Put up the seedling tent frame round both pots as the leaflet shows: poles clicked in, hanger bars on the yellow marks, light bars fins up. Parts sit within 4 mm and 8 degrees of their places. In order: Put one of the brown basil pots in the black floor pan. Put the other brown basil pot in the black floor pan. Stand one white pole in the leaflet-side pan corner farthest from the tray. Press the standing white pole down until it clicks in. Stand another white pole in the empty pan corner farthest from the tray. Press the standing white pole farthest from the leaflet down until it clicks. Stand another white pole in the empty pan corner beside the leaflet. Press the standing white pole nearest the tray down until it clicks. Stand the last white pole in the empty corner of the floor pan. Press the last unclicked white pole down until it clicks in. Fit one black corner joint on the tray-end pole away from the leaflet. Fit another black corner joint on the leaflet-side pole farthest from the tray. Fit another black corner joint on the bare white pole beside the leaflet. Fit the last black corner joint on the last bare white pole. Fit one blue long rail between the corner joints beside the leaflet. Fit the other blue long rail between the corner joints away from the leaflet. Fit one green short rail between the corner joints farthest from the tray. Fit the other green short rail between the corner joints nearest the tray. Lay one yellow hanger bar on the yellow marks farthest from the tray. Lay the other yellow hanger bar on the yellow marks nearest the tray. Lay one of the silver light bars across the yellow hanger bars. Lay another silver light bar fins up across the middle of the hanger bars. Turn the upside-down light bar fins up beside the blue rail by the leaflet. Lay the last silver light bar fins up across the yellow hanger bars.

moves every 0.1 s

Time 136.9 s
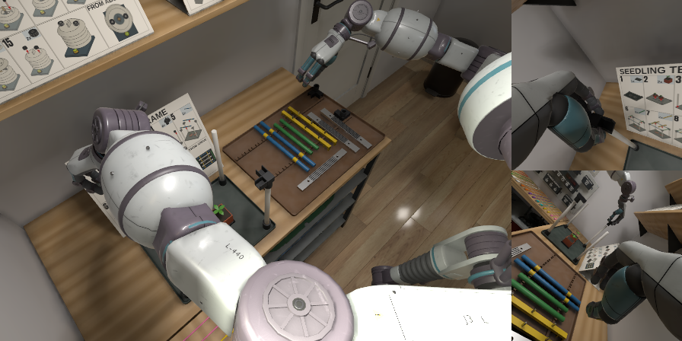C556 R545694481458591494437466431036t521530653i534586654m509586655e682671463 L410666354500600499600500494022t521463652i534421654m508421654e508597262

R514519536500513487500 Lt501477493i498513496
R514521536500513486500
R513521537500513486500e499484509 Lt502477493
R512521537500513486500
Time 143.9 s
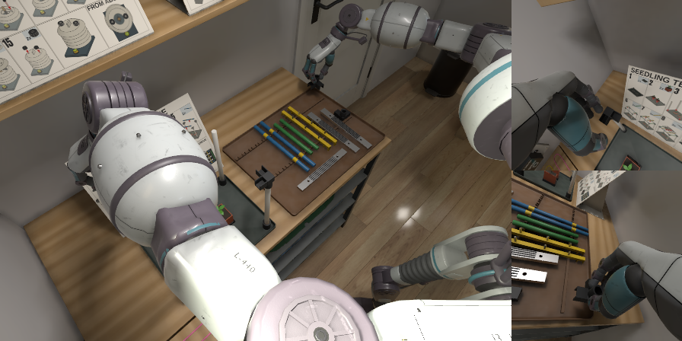C556 R560722518500600497406499467014t522542653i534577654m509575654e677656473 L423650351514598514596483521041t521473653i534412654m509412654e510588255

R477470464486501499500t503533486m499485493 L524487494506485490500
R477473463482501499500t503535485i497481493m499484492 L525487494506485490500
R478476464480501499500 L526489495506485489500
R479479465480501499500 L526490495507485489500
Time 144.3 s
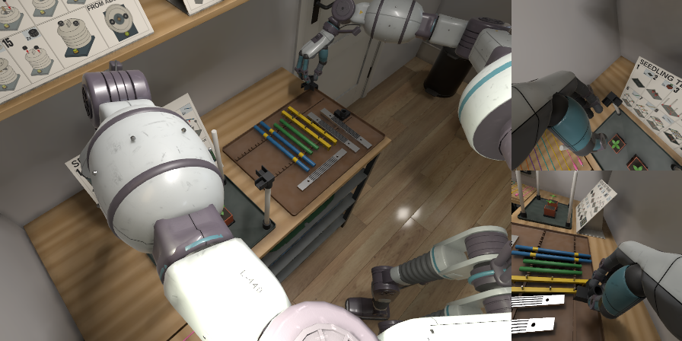C556 R550710502502597475405493469013t522542653i534577655m509575654e672654476 L433645349523594527586468539041t521473653i534412654m509412654e511586249

R479480465480501499500 L526491495507485490500
R478480464480501499500 L527491494506485490500
R478481464480501499500 L528491495506485490500e504495484
R479482464480502499500 L528492496507485490500e505495482
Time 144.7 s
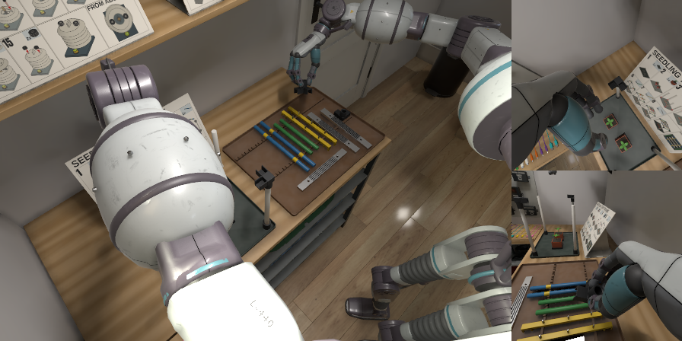C556 R543702488503588452405488472013t522542653i534577655m509575654e666654478 L444641347527588540573454551041t521473653i534412654m509412654e513584242

R479483464480502499500 L528493496507485490500e504499482
R479482463480501499500 L528493496506485489500
R479483462480501499500 L529495497506486489500
R479484462480502499500e489515497 L529496497507486490500
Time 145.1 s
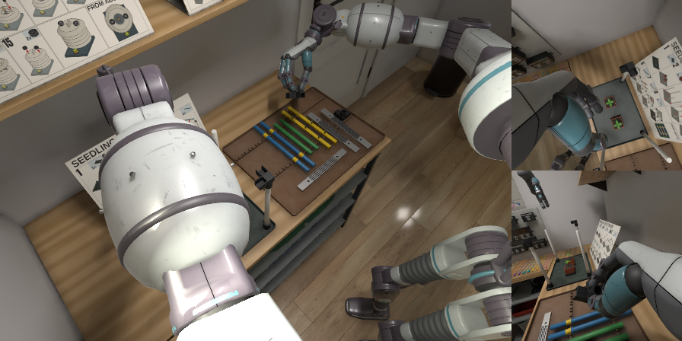C556 R532693469503568427404482479013t522542653i534577655m509575654e660656479 L457637346528578556551439560041t521473653i534412654m509412654e515584234

R480484462480502499500 L529496498507485490500
R480484462480502500500 L529495498507485490500
R480484461481502500500 L530496500507485490500
R480485461481502499500 L530498501507485489500
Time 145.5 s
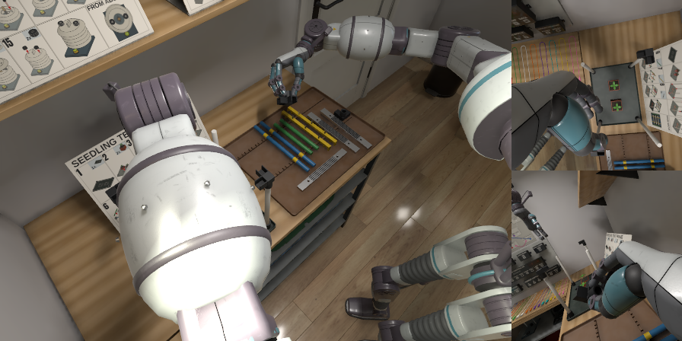C556 R524685452502545411403478487013t522542653i534577655m509575654e655662478 L469635346524568569528427562041t521473653i534412654m509412654e517586225

R480485461480501499500e490506500 L530498501506486489500e507503482
R480485460480502499500e489496504 L530499502506486490500
R481485460480502499500e489495504 L530500505507485490500
R482486460481502499500e488505500 L530502507507485490500
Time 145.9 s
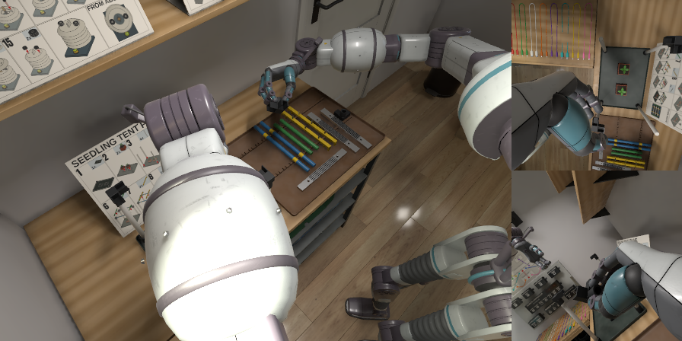C556 R515677435501518402403477494013t522542653i534577655m509575654e650662479 L482634348516558580504419559041t521473653i534412654m509412654e520587217

R482485459481502499500e488513496 L530503510507486490500
R482486458480502499500e488519493 L530507514507486490500
R483485458480502499500t502535485m499484493e489529487 L526510523506488492500
R484485458481502499500e488532484 L521515529504491493500
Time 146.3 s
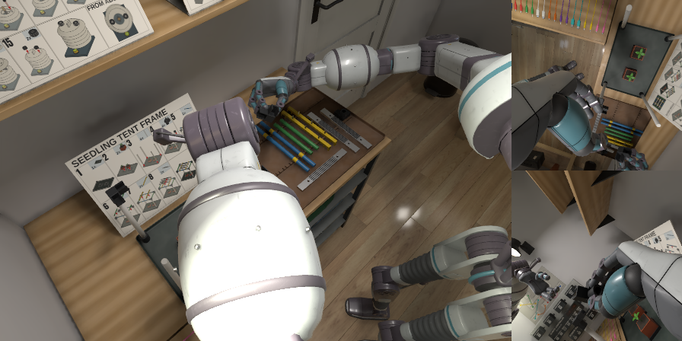C556 R508669417500490401402478502013t522543653i534577655m509575654e644670476 L493636354506549587482415549041t521473653i534412654m509412654e521590214

R484484457481502499500e488533482 L513514527
R484483457481502499500e487538477 L505509518501498498500
R486483453482502499500 L501506508
R488480450485502499500 L500502501501500500500
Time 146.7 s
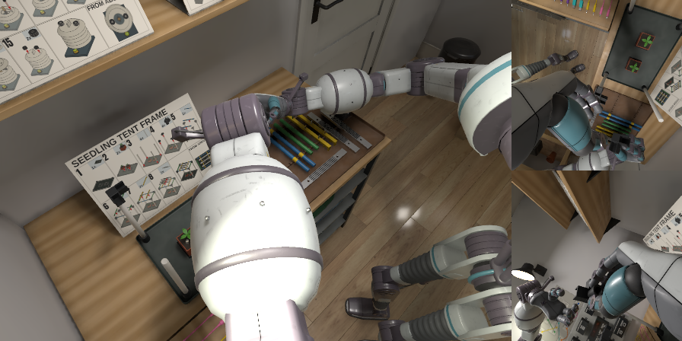C556 R501661400498463407402482510013t522543653i534577655m508575654e638686467 L497640363504547588476415547041t521473653i534412654m509412654e518591220

R490478451490502499500
R493480457494502499500
R497485470497501500500 L500500501
R499491482
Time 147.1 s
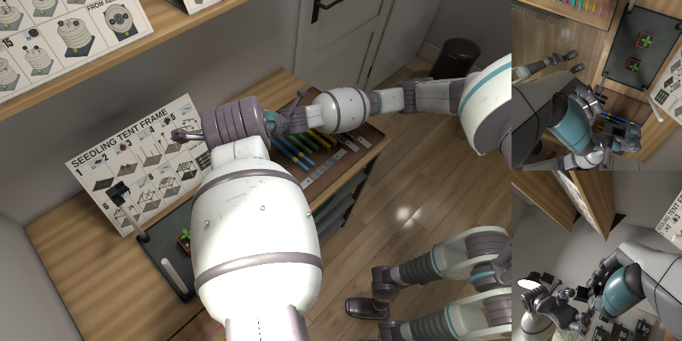C556 R498652382496453412402484513013t522543653i534577655m508575654e632696458 L497640362504547588477414546041t521473653i534412654m509412654e518591219

R499496492
hold
Rt501534485i497480492
hold
